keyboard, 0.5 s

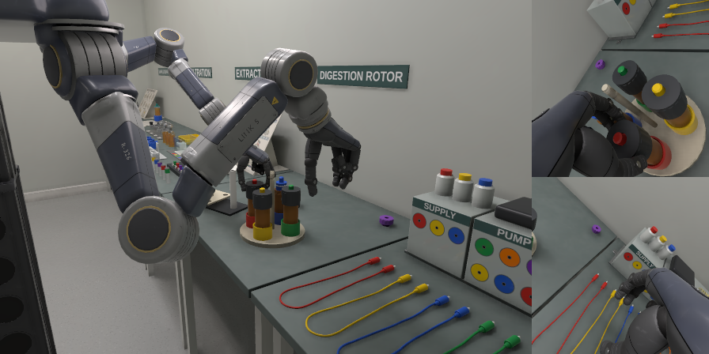R 114 213 655, 0 100 0, 78 0 62, 57, tips 15 10 124, 24 83 125, 6 83 125, -10 40 66, -21 39 60. L -33 329 1004, 0 100 0, -100 0 7, 43, tips 27 -15 124, 23 -76 125, 4 -72 123, -10 -43 56, -22 -41 51. Base. Camera 1245, 0 29 96, 100 1 0

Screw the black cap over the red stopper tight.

R> a1 s1 x1 L> a1 r1 z16 thumb -6 13 1 index 1 -11 1 middle 1 -13 2 ring 0 2 4 little 0 0 3
